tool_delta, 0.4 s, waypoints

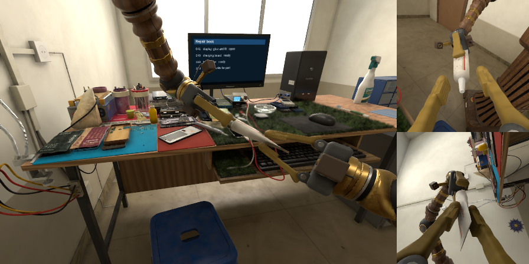R 141 160 315, -76 -19 62, -46 82 -33, 10. L 68 134 374, 68 34 -65, -48 -46 -75, 46. Camera 1032, 0 40 92, 100 1 0

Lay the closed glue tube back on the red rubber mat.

R500500500500500492498 L507499526499438498500
